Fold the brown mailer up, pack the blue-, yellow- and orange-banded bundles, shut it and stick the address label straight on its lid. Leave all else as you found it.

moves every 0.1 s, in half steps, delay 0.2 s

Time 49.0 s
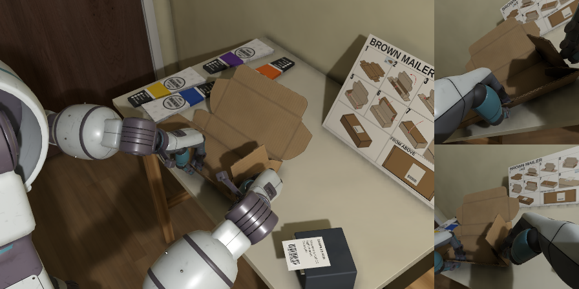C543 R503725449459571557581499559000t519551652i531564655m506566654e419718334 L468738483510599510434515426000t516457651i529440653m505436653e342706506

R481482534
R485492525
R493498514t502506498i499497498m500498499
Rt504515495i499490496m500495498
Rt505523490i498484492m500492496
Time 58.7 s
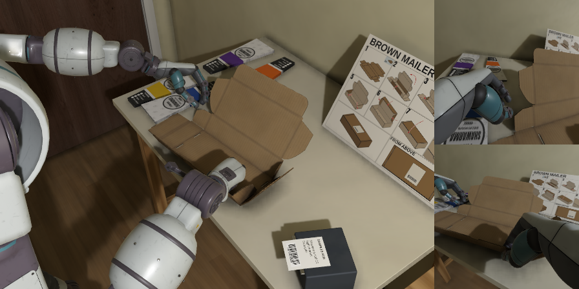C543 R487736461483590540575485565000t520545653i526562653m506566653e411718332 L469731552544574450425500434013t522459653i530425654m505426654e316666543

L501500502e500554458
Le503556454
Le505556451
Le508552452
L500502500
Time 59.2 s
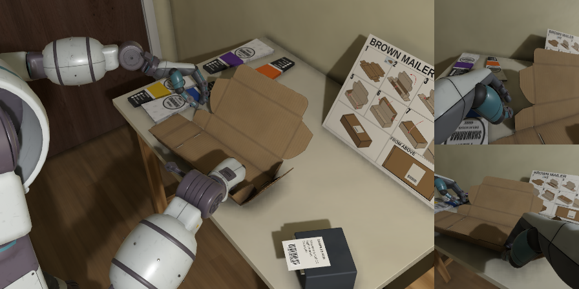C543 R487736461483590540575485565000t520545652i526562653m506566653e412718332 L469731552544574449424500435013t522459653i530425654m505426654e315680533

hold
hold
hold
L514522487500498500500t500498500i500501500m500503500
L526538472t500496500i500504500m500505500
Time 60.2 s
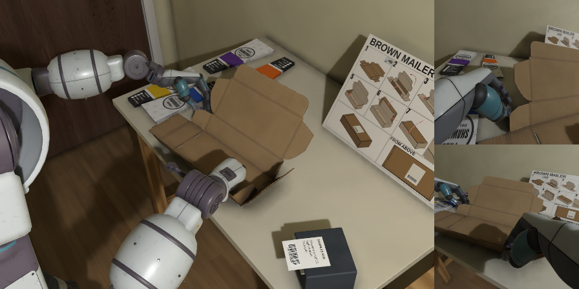C543 R488736461484590540575485564000t520545652i526562653m506566653e412718332 L473736547545574451425501434000t520451652i530429654m506433654e319690524

L487480449t501501502i500505500
L492486451t502498500i499504499m500503499
L492490460t503488495i499510496m501506497
L493496463t503487495i499510496m501505498
Rm499499500 L501498466t502492498i500506498m500502499
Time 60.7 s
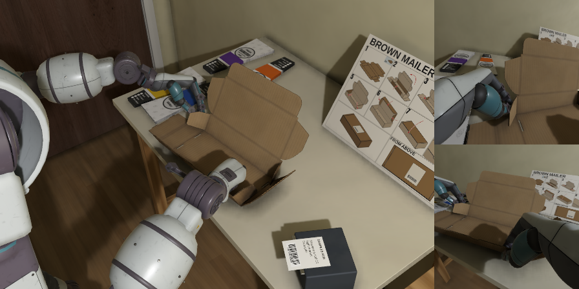C543 R488736460483590540575485564000t520545653i527562653m506565653e412718332 L468731535545574450426500433000t520448653i530434655m506436654e313691520

L518502465t503486495i500511496m500504498
L531504463t504477491i499516493m500507497
L527506469i499516493m501507496
Rm500500501 L506506484i499516493
L455510504t504481492i500514494m501505497
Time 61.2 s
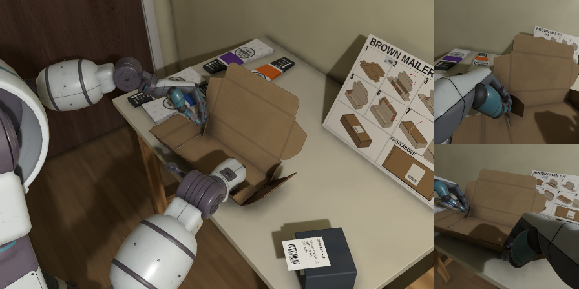C543 R488736461483590540575485564000t520545653i527562654m506566653e412718332 L471731526545574450426500433000t520446652i529435654m506438654e313695516

L407510518t504480491i500515493
L376508524t503482492i500513494
L374504518t502489495i500509496m499503498
L385502515t501496498i499503499m499500500
L396500505t500502500i499500500m499498501
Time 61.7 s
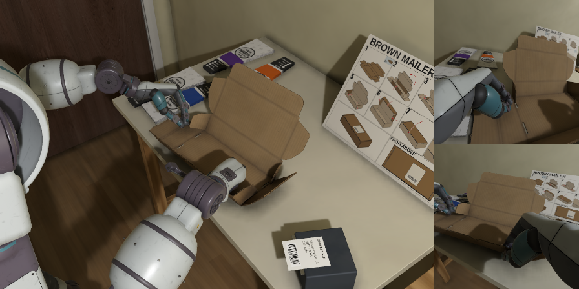C543 R488736460484590540575485564000t520545653i527562654m506566653e412718332 L453733528545574451426500433000t521446652i531435654m506438653e300689516

L404500475i500499500
L413502444t500501500
L445506431
L481508438i500501500
L520512444t501495498i499504499m501502499
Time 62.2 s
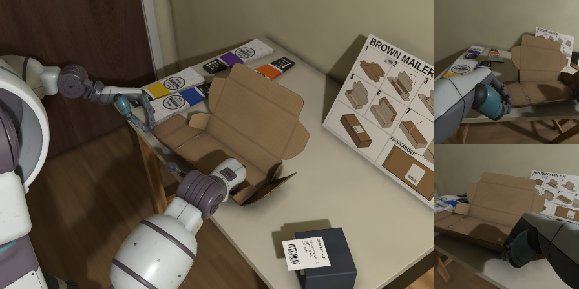C543 R488736460484590540575485564000t520545653i527562654m506566653e412718331 L428733522545574451426500433000t520448652i531433654m505436654e275671515

L544516452t502486495i499510497m501505498
L553510481t503484494i499511496m501506498
L552502515t502492497i499506498m500503499
L547494529t501500500i499500500m500499500
Ri502481491 L547488524t500502500i500498500
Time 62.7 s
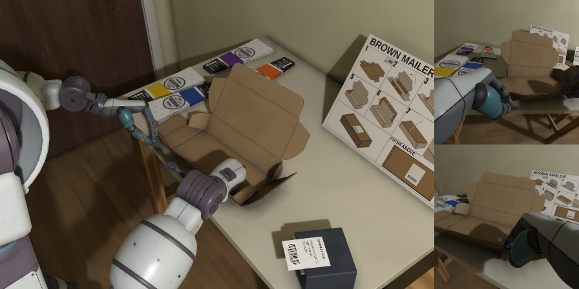C543 R488736460484590540575485564000t520545653i527562654m506566653e412718332 L435735512545574450426500433000t520447651i531436654m506438654e277682506

L547482511
L549484501
L546490485
Ri500482492 L542496471
L536500460t501499500
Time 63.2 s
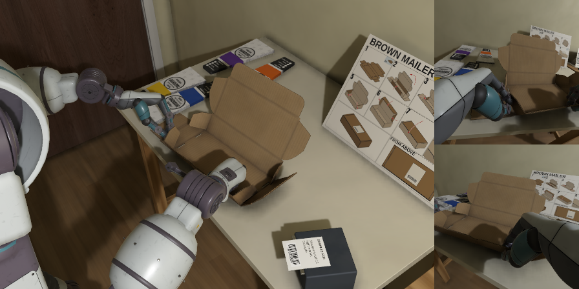C543 R488736461484590540575485564000t520545653i529562654m506565653e412718332 L447732516545574450425500433000t520449651i531434654m506437654e288687509

L531502463i500501500
L518504491
L502506528t502492498i499506498m500503499
L485508570t503483494i499512495m501506497
L471508592t503477491i498516493m501508496
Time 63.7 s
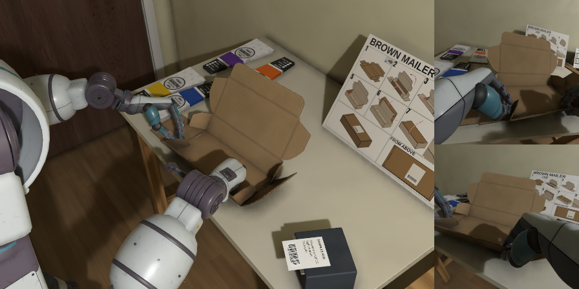C543 R488736460484590540575485564000t520545653i528562654m506566653e412718332 L454732510545574450426500433000t520448651i531434654m506436654e296695504

L459506595
L449504582
L439500571t504479492
L430498567t503486495i499511496m500504498
L422496564t502494497i500506498m499502499
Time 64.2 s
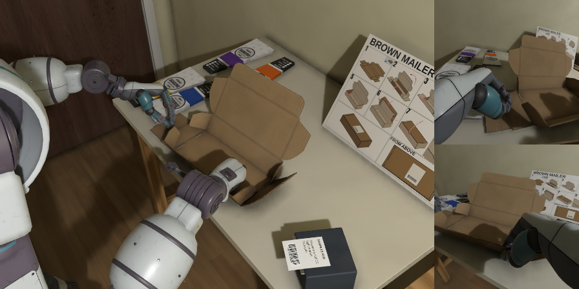C543 R488736461484590540575485564000t520545653i528562654m506566653e412718332 L444733530545574450426500433000t520445651i531435654m506437654e290683516

L420494556t501501500i500501500m499499501
Rt506525490i501481491 L448496536t500503500i499500500
L480498514i499500500
hold
Li501501500
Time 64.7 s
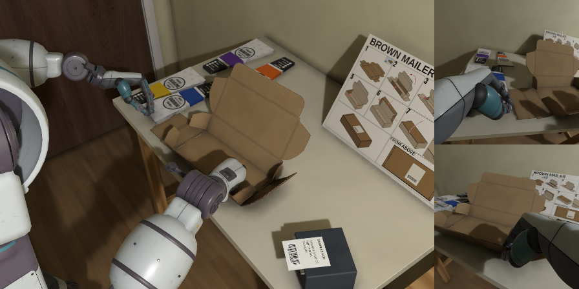C543 R488736461484590540575485564000t520545653i528562654m506566653e412718332 L428731543545574450426500433000t520447652i531434655m505436655e277663525

Lt501500500
Li500501500
Lm500500499
L499502498m501501499
hold
L500500500t501499500i500501499
hold
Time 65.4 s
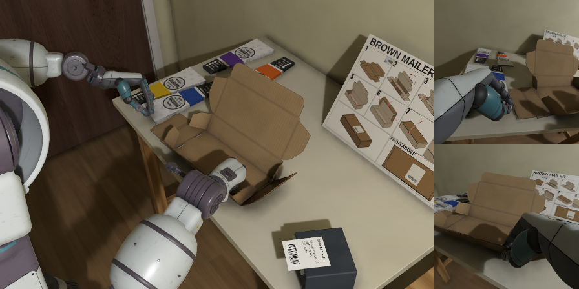C543 R488736461484590540575485564000t520545653i528562654m506565653e412718332 L428731543545574450426500433000t520448652i531434655m505436654e277662525

hold
hold
R501502502 L501502502
R504494503 L501502502499500498500t501499500
R504478503 L501502502i499502500
R504462503t505523492i501483492 L499502503496500497500
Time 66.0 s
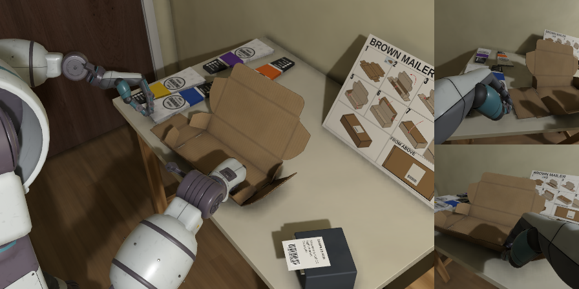C543 R488736461484590540575485564000t520545653i528562654m506566653e412718332 L428731543545574450426500433000t520448652i531434654m506436654e277662525

R507450505t505518494i501487494m500501500
R509444509t504520493i501485493m500499500 L498504501496500497500
R516442515t504522492m500498499 L499504503
R519448517t504524491i499483492m500497499 L499506503497500499500
R520456519i497485493 L501504502497500499500
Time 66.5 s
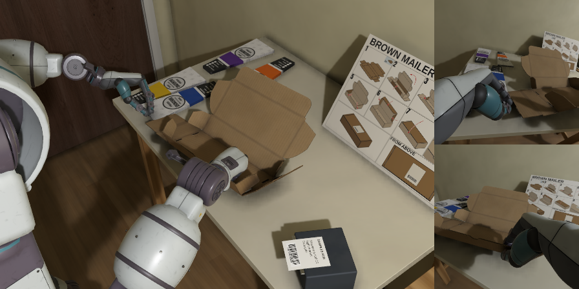C543 R490726462483590540575485564000t522545653i530562654m506567654e416719335 L428731543546572449426500433000t520448652i530434655m506436654e277662526

R518468518 L500502500
R511482510i497484492m501496498 L500500500499500498500
hold
R500500500
hold
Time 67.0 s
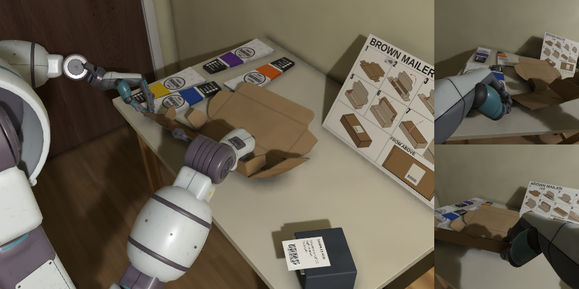C543 R494716466483590539575486565000t523546652i533563654m505567654e425719342 L428732544547571447426500433000t520448652i530434655m506436654e277663525

hold
hold
hold
R500500500 L494504469500492500500e485506483
R501498502 L491504440500486500500e472524456
L494504427500486500500
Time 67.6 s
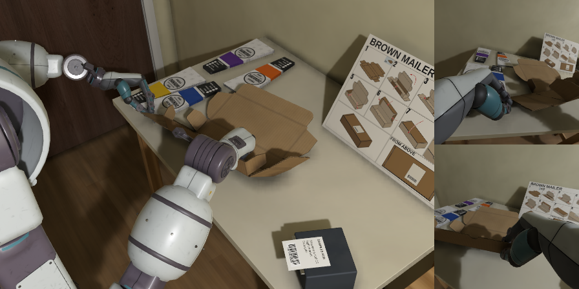C543 R494716466483590539575486565000t524546653i534562654m506567654e425719342 L428732544547571447426500433000t520448652i530434655m506436654e277663525

R502498499 L501498442500488500500
L508496461
R496504502500498500500 L516488473500498500500
R486518498 L524478480
R480534490m500493497 L524476480
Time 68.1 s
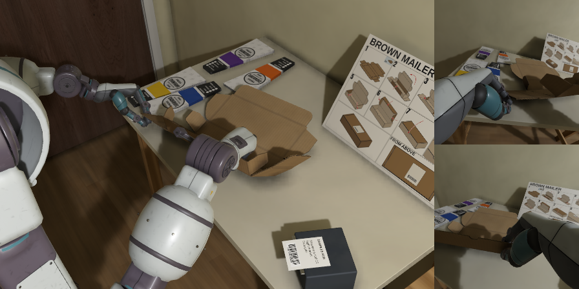C543 R495715465483590539575486564000t522546652i534562654m506568654e426719342 L427732531552571452433500426000t520449652i530435655m506436654e272672511

R479546479e455500471 L519474484
R480552476t503516494i495487494m500496498 L516476483
R482558482 L518480482
R488556488t504515495i495488495 L518484482
R493554495 L517490481
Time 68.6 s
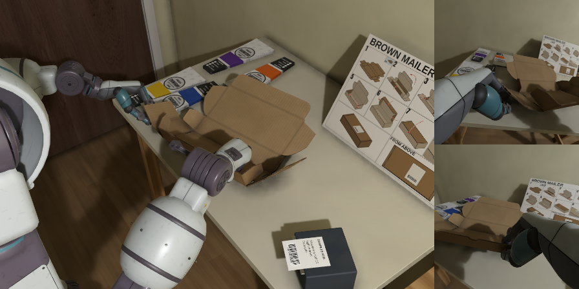C543 R491723462483590539575486565000t522546652i534562654m506568655e418719336 L432727526552571452433500426000t520448652i530435655m506436654e274677508

R496548495t505517495 L516494481
R495538498 L513504485
R491532500 L511512486
R491526500t506520493i500486494 L511520486
Rt506523491i500484492m500496499 L513524485i500501499
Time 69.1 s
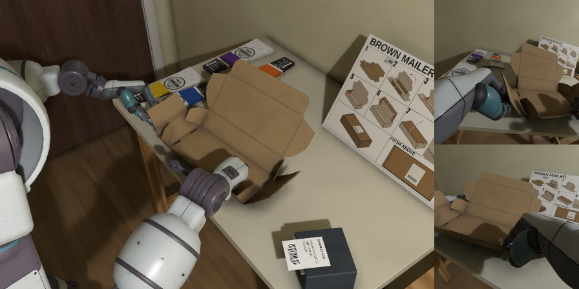C543 R489735461483590540575485565000t521545653i529562654m506567654e413718332 L436724522552571452432500426000t520448652i530434655m506436654e277682506

R494522501t504524490i500485493m501493497 L520526482
Rt504524491 L526518476
L534512470
R496520500m500493498 L537508467
L537504471
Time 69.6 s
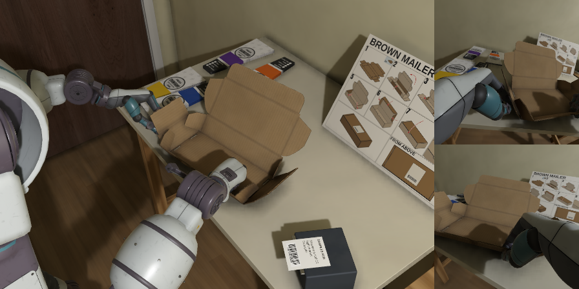C543 R488736461485590540574484565000t520545652i527562653m506568653e412718332 L440730518552571452432500426000t520448652i530434654m506436654e281688501

L530500475
R496520500 L525494479
L523486482
L520470486
L519458484
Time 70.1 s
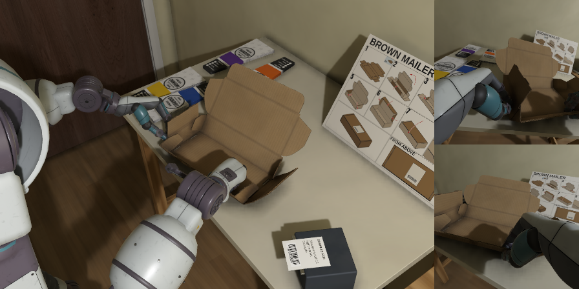C543 R488736461485590540574484565000t520545652i527562654m506568653e412718331 L447731511552571452432500426000t520448652i530434654m506436654e288696496

L521458483
L524466480t501499500
L528476475
L530482475i501500500
L523490482
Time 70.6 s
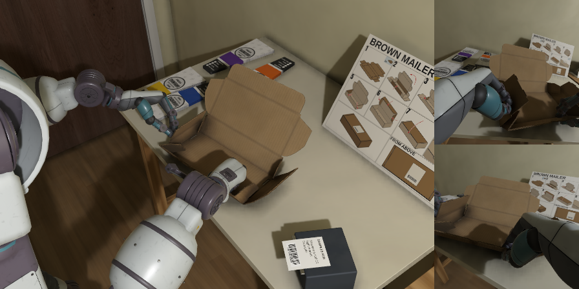C543 R488736461485590540574484565000t519545652i527562654m506568653e412718331 L452723507552571452433500426000t520448652i530435654m506436654e292699494

L512498492t502491497i500507498m500503499
Lt503481493i499513495m500506497
Lt504477490i498516493m500507496
Lt504478491
R496520502495500507500 L496492511t503486495i499508497m501500499
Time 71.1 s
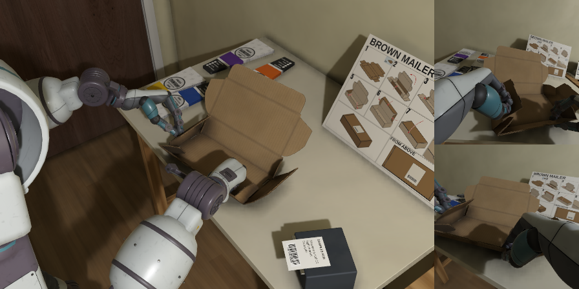C543 R488736461485590540574484565000t519545652i527562654m506568653e412718331 L455720504552571452432500426000t520447652i531435654m506437654e297702493

R499520503490500511500 L483472535500502500500t502518505i500479505m499477505
R500520504485500516500 L475460554499504498500t502547505i500449503m497450505
R501520506484500517500 L471460565496506497500t499557503i502446501m500439501
R501520506484500517500 L471474565t501548498i500456495
R501520506484500517500 L469484566496502497500t501530495i498466490
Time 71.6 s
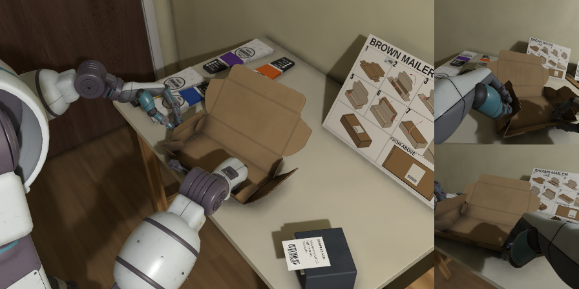C543 R489736461481591537575489565000t519545652i527562654m506568653e414719334 L452715509552571452432501427025t521461656i531416659m504415658e294697499

R501520506484500517500 L470498563493502495500i498480493m501492498
R501520506484500517500 L469508566491502491500t500508498i499496499
R501520506484500517500 L470520567489500490500i500506503
R500520504484500517500 L471530569487500486500i500508503
R500520504486500513500 L470542572484500485500e484480508
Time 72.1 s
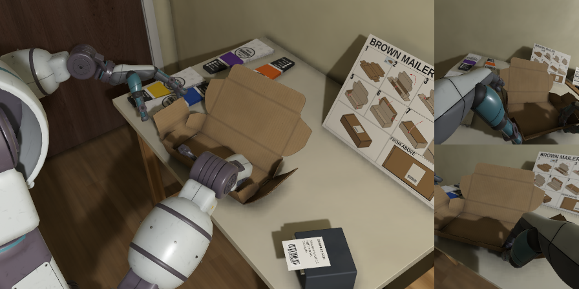C543 R489736462471592526576505565000t519545653i527562653m506567652e422719341 L445712525553566447430500429119t522513652i530362650m506370655e285683512

L469552575482498482500e500528467
L476546556484498485500e510550451
L489524528491498491500e508532470
L501504506498500496500
hold
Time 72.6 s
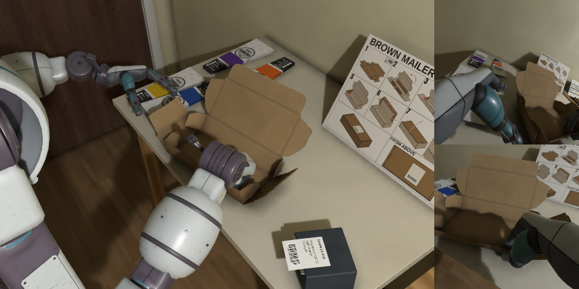C543 R490736462464591520575515565000t519544653i527561653m506566652e427719345 L437721542561551440430500429119t521514652i529375655m506370655e282682510

hold
L500502500
Lt500501500i501493498
Lt500509496i500484493m500494496
Lt499519490i500477488m500486491
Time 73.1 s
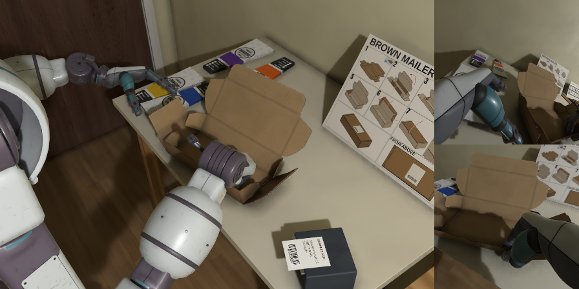C543 R490736462465591520575515565000t519544653i527561653m506566652e427720346 L437722542562550439430500429119t521514652i529375655m506370655e282684509

Lt500525483i500474482m500477483
Lt501521483i500477481m500476482
Lt502513488i500486486m500485487
Lt498505494i500492491m500492493
Lt499502497i500497496m500497497
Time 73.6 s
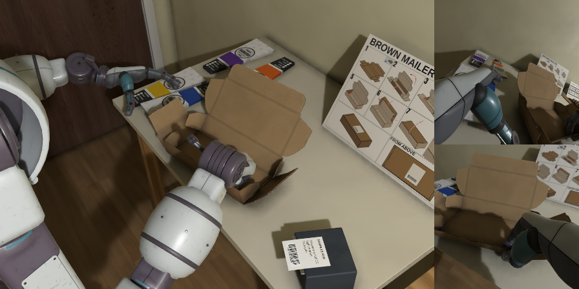C543 R490736462464591520575515565000t519544653i527561653m506566652e427720346 L437722542562550439430500429119t522541634i530345636m506344636e282684509

Lt499499500i500501500m500501500
L515512490m500501501
L537528476
L553538463
L556538460
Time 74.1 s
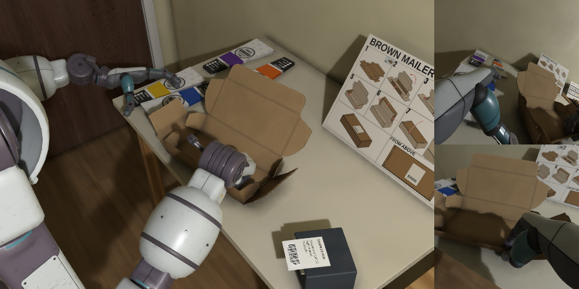C543 R490736462465591520575515565000t519545653i527561653m506566652e427720346 L438723541562550439430500429119t521543631i529341632m506341633e283684509

L552534460501500502500
L547530460
L545524459
L542522458
L543518460
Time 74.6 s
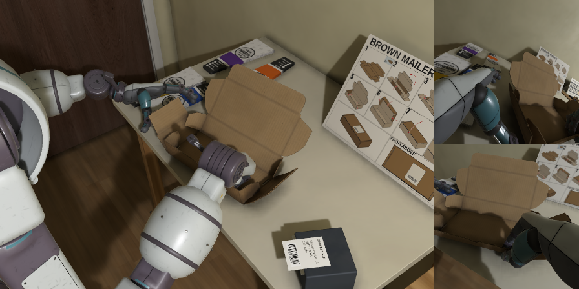C543 R490736462465591520575515565000t519544653i527561653m506566652e427720346 L451731531562550439430500429119t521543631i529342632m506341633e292692507

L542516462
L540514463
L538512464
L529508473
L515504486t501498501
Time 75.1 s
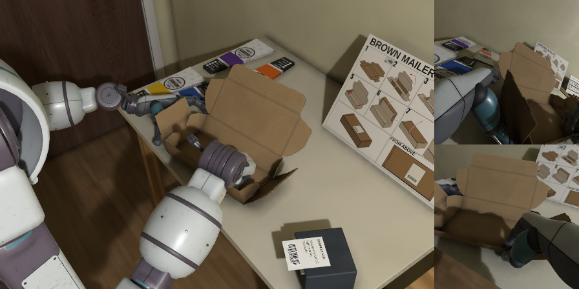C543 R490736462465591520575515565000t519544653i527561653m506566652e427720346 L461736521561550439430500429119t521543631i529342632m506341633e300698502

Li502501500
L504502498
hold
hold
L502502495t501496503i501502503m500504503
L501502493t501494507i501505506m500507506
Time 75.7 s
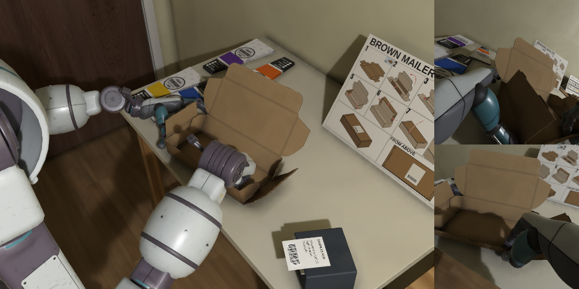C543 R490736462465591520575515565000t519545653i527561653m506566652e427720346 L464736518561550439430500429119t521543631i529342632m506341633e303701501

L498504492t501490510i501509509m500510509
L497504490t501488510i501511510m500511510
L497504490t501494505i500512509m500511509
L500504491t501501497i500512508m500511508
L500504491i501512508m500511507
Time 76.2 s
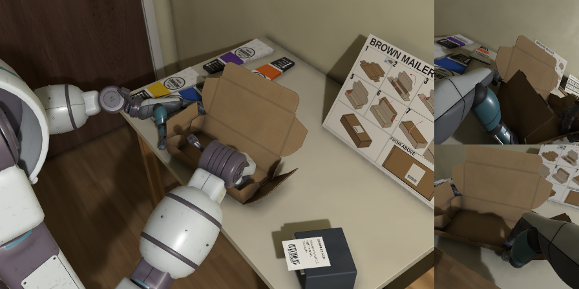C543 R490736462465591520575515565000t519545653i527561653m506566652e427720346 L463736517561550438429500429119t520539637i530350640m506351642e302700501

L498504492i501501500m500511506
L496504491m500512505
L494504492m500511502
L493502495m500511501
L494500496m500501500
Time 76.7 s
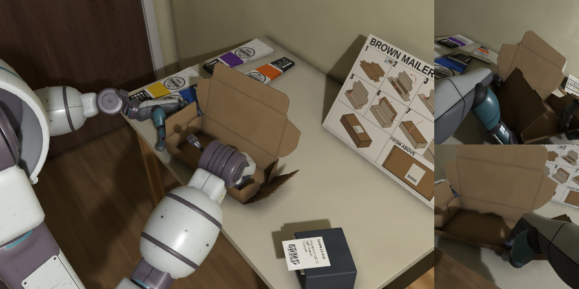C543 R490736462464591520575515565000t519545653i527561653m506566652e427720346 L462736516562550439430500429119t521540633i530358646m506369654e301701499

L494500496t501494504i500504502m500502501
L496500495t501489507i500509504m500505501
Lt501485509i500513505m500508501
L499502498
Lt501489505i500508503m501510501
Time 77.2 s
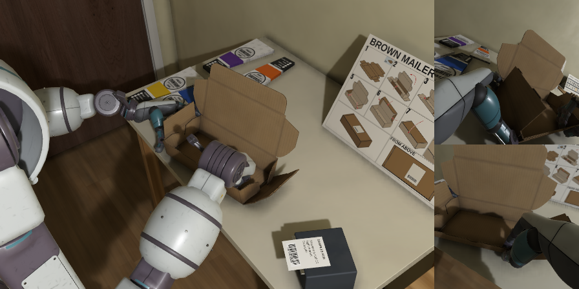C543 R490736462464591520575515565000t519544653i527561653m506566652e427720345 L460736515562550439430500429119t520536636i530359646m505372654e299700498

Lt500491505i500508504m501514500
R496518500499500503500 Lt500491505i500508504m500516500
Lt500491504i500508503m500516500
Lt500490503i500508503m500516500
Lt500491502
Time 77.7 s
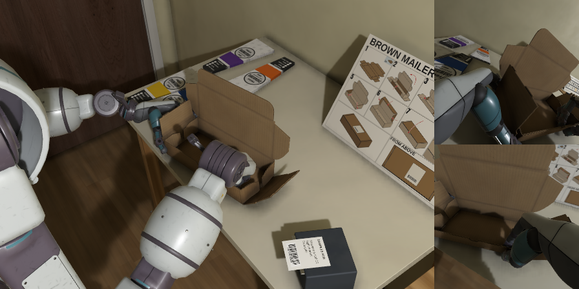C543 R490736462464591519575516565000t519545653i527561653m506566652e428720346 L460736514562550439430501429119t521525645i530369651m506375655e298700498

Lt500492502m500516500
hold
hold
R495516498t502512496i501493497m500497499 Lt499494502
R495512498t500501500i500499500m500499500
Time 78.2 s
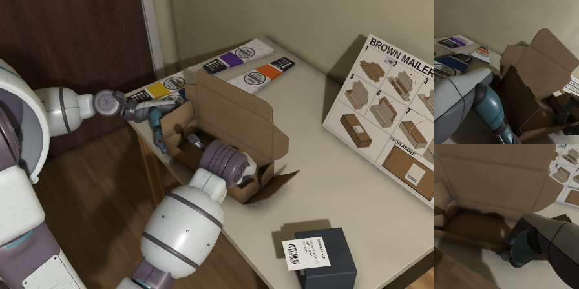C543 R490736462464591520575516565000t520545652i527561653m506565652e428720346 L460736514562550439430501429119t521524645i530370652m505375654e298700498

R495508498t500499500i500501500m500501500
R495498498
R496484500t500500499i500501500m500502501
R496464502500498500500t500499500i500501500
R497434504502496495500t501495500i499505500m500505500
R497414504503492492500t501491500i500516501m500510500
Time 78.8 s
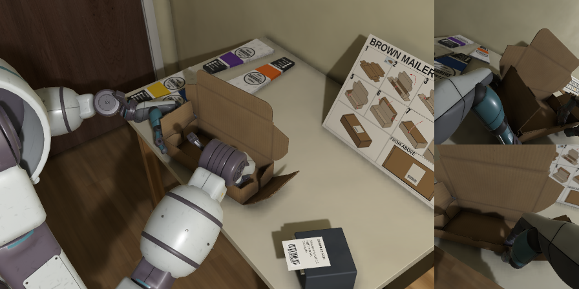C543 R489734462463591519574516565003t519543652i527564654m506568653e428720346 L460736514561550439429500429119t521525645i530371652m506377655e298700499

R497406504504490489500t502489500i501518500m500514501
R499412503505486487500t501489500i502517500m500514501 L498504501
R507430497505480482500t501491500i502511500m500511501e541488498
R518448491506472480500t500495501
R533464480506464475500t500499501
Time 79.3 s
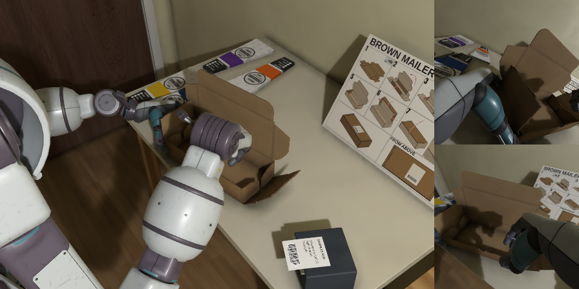C543 R489714463470593519571508570030t521532653i528582654m506581654e436718348 L460736514562550439430500429119t521525645i530371652m505377655e299700498

R545470469506456471500 Lt498493502i499506502m501515501
R555476462507452468500
R559480461508448470500
R560486458509448472500e562456430
R563490456508446476500e558454437
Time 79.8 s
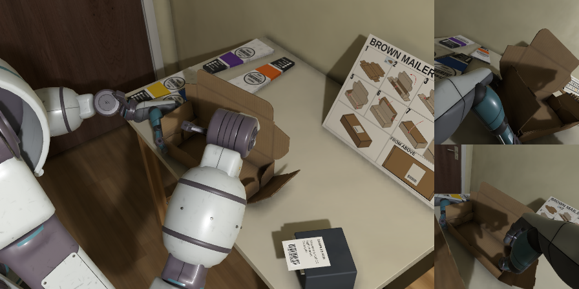C543 R500703457489598517540489591040t521528654i529588654m506588654e451711338 L460736515562550439430501429119t521525645i530370652m506377655e298700498

R568496456508444480500e559452447
R573500458511444486500
R574510460511442495500
R573518463512442501500e559462503
R573524467512442506500e559468527
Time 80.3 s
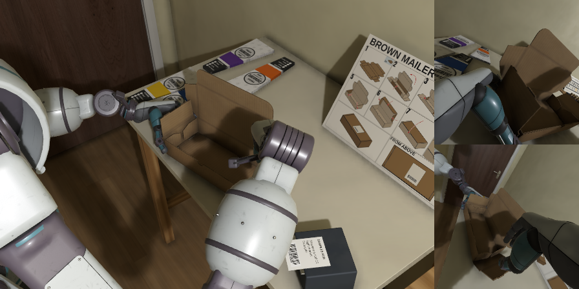C543 R517701446499597522490478597040t521528654i529588654m506588654e467699323 L460736515562550440430501429119t521525645i530370652m506377655e298700498

R572530470511442508500e561472544
R570536471509442509500 Lt497493502i500505501m500514500
R567542472510444511500
R552548479507454510500
R538550486503466507500
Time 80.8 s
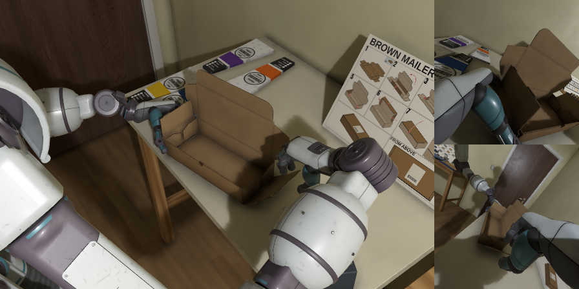C543 R534708438482594528446467578040t521528654i529588654m506588654e482691329 L460736514562550440430501429119t521525645i530371652m506377655e298700498

R517554494499482503500
R504554500497492499500
R494560505494498496500
R493558508495500494500
R494540505
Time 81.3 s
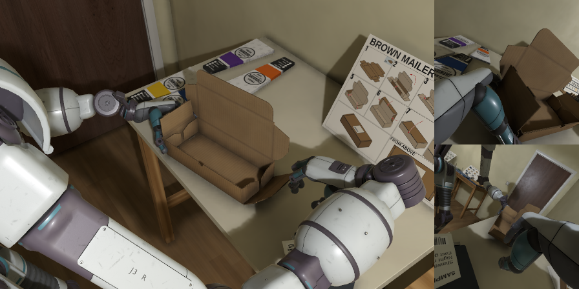C543 R540720436473593526433462564040t521528654i529588654m506588654e490688340 L460736514562550440430501429119t521525645i530371652m506377655e298700498

R496518502
hold
hold
hold
hold
hold
